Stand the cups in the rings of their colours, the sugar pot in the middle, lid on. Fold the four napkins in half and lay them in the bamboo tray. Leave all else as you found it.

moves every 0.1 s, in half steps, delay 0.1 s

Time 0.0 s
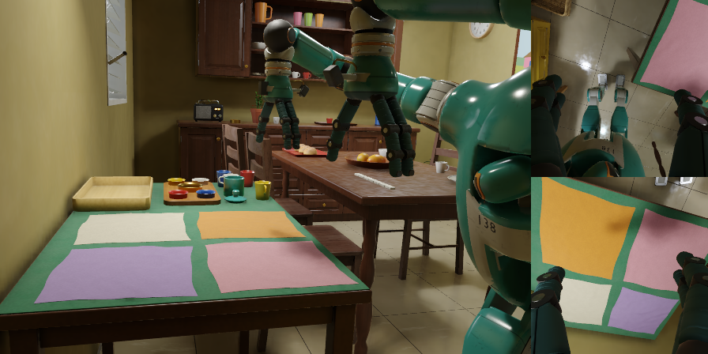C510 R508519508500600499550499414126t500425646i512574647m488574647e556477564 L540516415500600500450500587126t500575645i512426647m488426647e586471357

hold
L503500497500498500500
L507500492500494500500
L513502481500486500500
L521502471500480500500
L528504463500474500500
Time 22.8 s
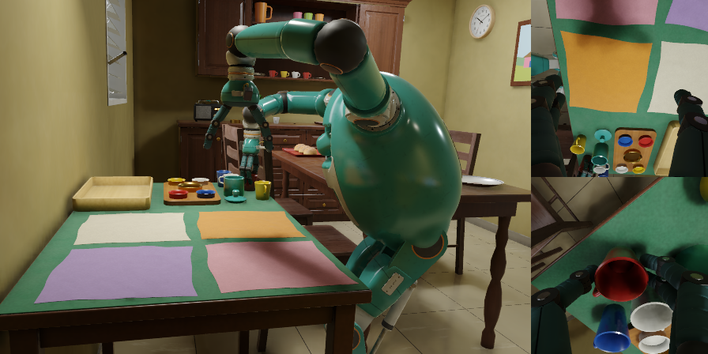C510 R490567642501600500467500406046t500469645i512531646m488532647e519498709 L487522513500600500403500476126t500575645i512426647m488426647e535472456

Rt500512497i500490498m500488497
Rm500488498
hold
Rt500513497
hold
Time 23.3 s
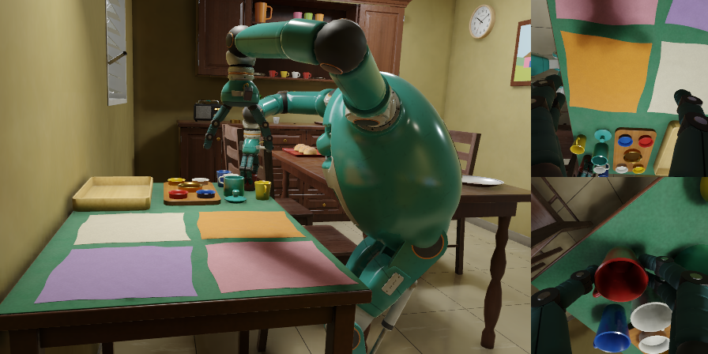C510 R490567642501600500467500406043t500470645i512529646m488531646e519498709 L487522513500600500403500476126t500575645i512426647m488426647e535472456

hold
R500492500
R500484500
R500468500
R500454500
R500444500499498502500
R499438497
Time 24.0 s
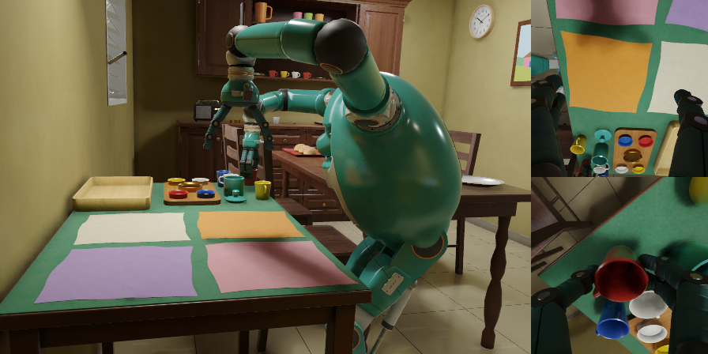C510 R490561642501600500467500406043t500470645i512529646m488531647e519495710 L487522513500600500403500476126t500575645i512426647m488426647e535472456

R494442492502496501500
R488452485502492501500
R477468475500484500500e473488476
R466480465500478500500
R460490456501474498500
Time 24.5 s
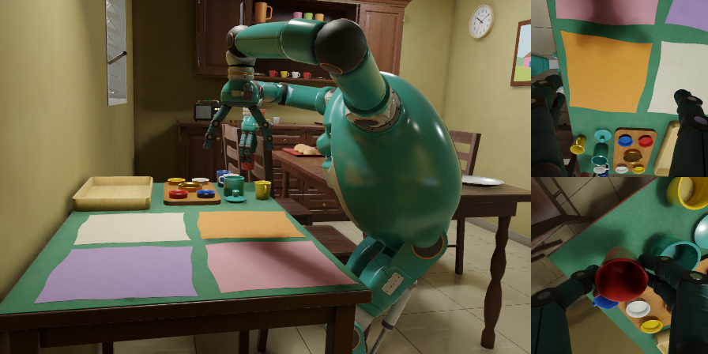C510 R487547639499600500474500403043t500470645i512529646m488531647e516489707 L487522513500600500403500476126t500575645i512426647m488426647e535471456

R455498453501472498500
R453500452500470500500
R455500453500470500500
R453500452499470502500
R454500450499470502500
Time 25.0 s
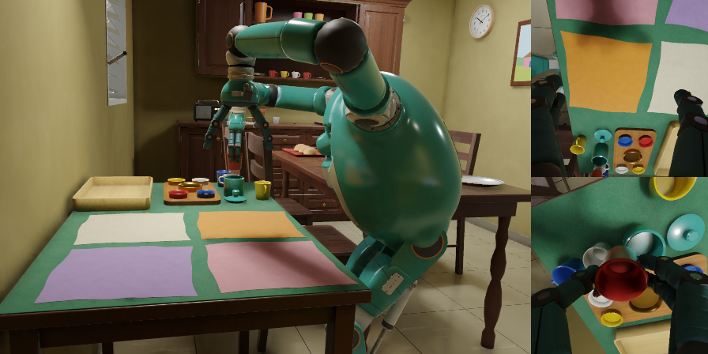C510 R475546626500600500501500400043t500470645i512529646m488531647e504492694 L487522513500600500403500476126t500575645i512426647m488426647e535471456

R456498451500470500500
R455498453502472501500
R453500452502470501500
R454500450500470500500
R456500451500470500500
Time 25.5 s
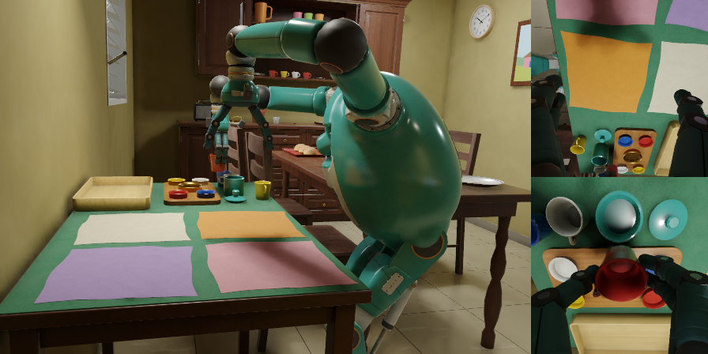C510 R463546613500600501529501404043t500470645i512529646m488531647e494494679 L487522513500600500403500476126t500575645i512426647m488426647e535471456

R455498453499470502500
R455498453499470502500
R455500453500470500500
R456500451500470500500
R455500453500472500500
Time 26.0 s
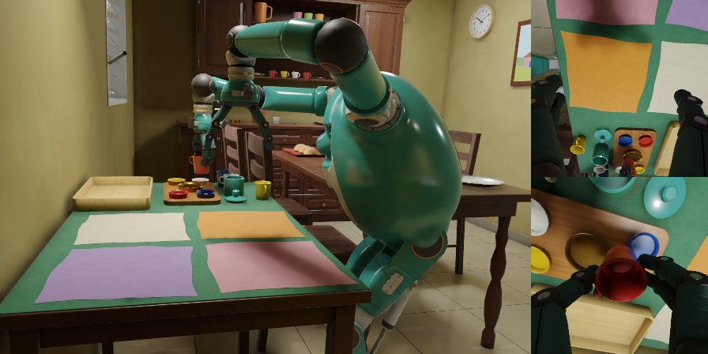C510 R450546599500600500555500416043t500470645i512529646m488531647e489494662 L487522514500600500403500476126t500575645i512426647m488426647e535471456

R456502455499472502500
R462506457499474502500
R469512466500480500500
R478518478500486500500
R487520489499492502500
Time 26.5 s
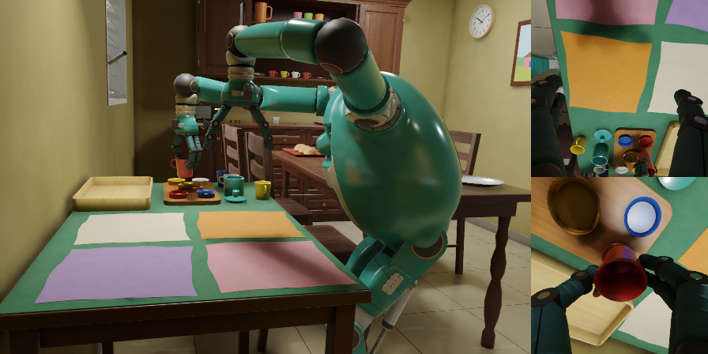C510 R440547588500600500572500431043t500470645i512529646m488531647e486494645 L487522513500600500403500476126t500575645i512426647m488426647e535471456

R495516496
hold
R500502500
R500500500
hold
hold
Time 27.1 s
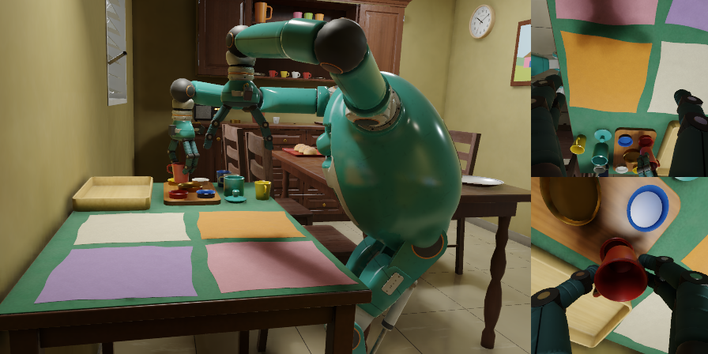C510 R438551586499600500575500434043t500470645i512529646m488531647e487496642 L487522513500600500403500476126t500575645i512426647m488426647e535471456

R498502499
R497506501
R496510501
R496510501
R496508501i500492499m500488497
R496508501e498496493
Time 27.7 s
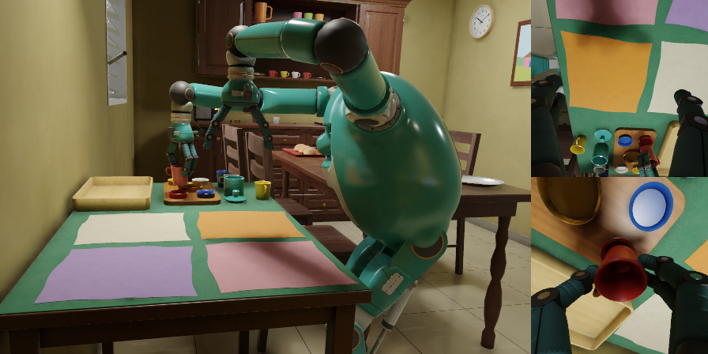C510 R437553586499600500575500434043t500470645i512529646m488531647e487497642 L487522513500600500403500476126t500575645i512426647m488426647e535471456

R496510501501500498500
R496510499
R498512499
R498510499
R500510500
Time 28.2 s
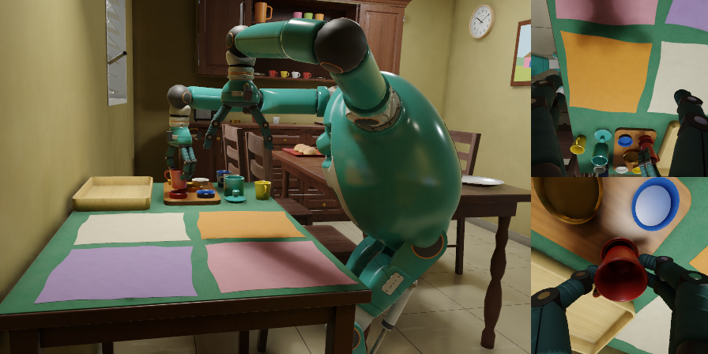C510 R436556586500600500575500434043t500470645i512529646m488531646e487498640 L487522513500600500403500476126t500575645i512426647m488426647e535471456

R500512500
R500512500
R500512500
R500510500
R499510502
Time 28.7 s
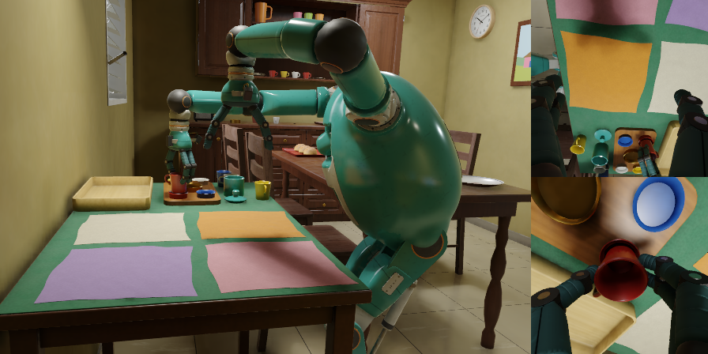C510 R436559586500600500575500434043t500470645i512529646m488531646e487499640 L487522513500600500403500476126t500575645i512426647m488426647e535471456

R500510500
R500512500
R500510500
R500510500
R500510500
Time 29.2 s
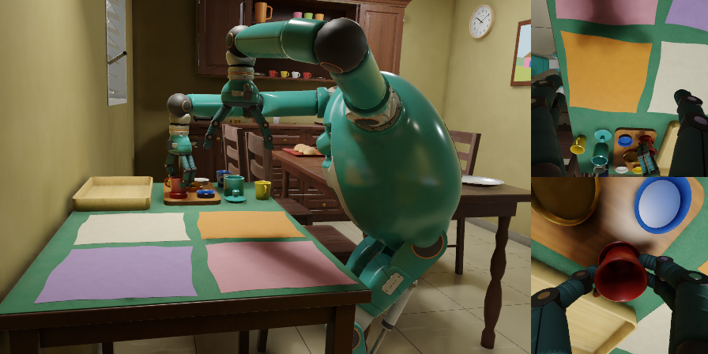C510 R436562586500600500575500434043t500470645i512529646m488531646e487501640 L487522513500600500403500476126t500575645i512426647m488426647e535471456

R500512500
R500500500
hold
hold
hold
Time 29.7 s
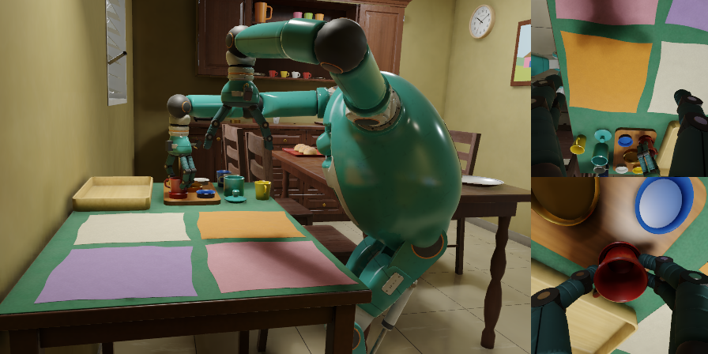C510 R435563586500600500575500434043t500470645i512529646m488531646e487502640 L487522513500600500403500476126t500575645i512426647m488426647e535471456

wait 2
Rt500508498i500495499m500493498
Rt500502500i500499500m500498500
Rt500499500i500501500m500501500
Rt500498500i500502500m500502500
Rt500497500i500504500m500503500
Rt500495500i500506500m500505500
Rt500488500i500512500m500511500
Ri500511500
hold
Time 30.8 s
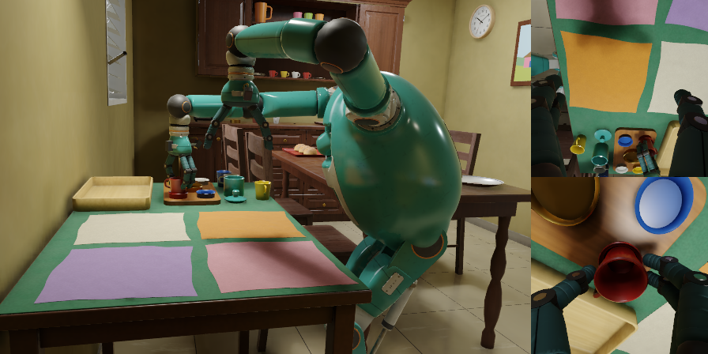C510 R435563586500600500575500434054t500464645i512535646m488536646e487502640 L487522513500600500403500476126t500575645i512426647m488426647e535471456

hold
hold
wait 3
R500492500
R500480500
R500464500
